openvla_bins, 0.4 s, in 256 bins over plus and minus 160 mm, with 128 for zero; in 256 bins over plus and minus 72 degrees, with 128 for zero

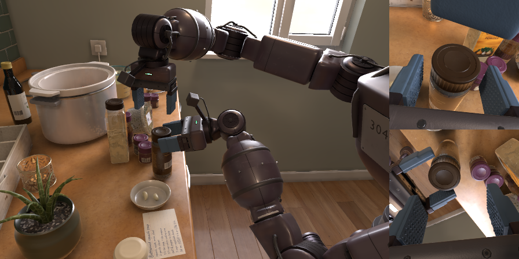R -99 -62 669, -4 88 48, -96 -16 22, 74. L -74 20 707, -98 17 14, 5 -48 87, 70. Camera 484, 4 -88 -48

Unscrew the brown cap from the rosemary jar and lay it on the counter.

130 135 131 128 128 128 201 122 139 133 128 124 136 190
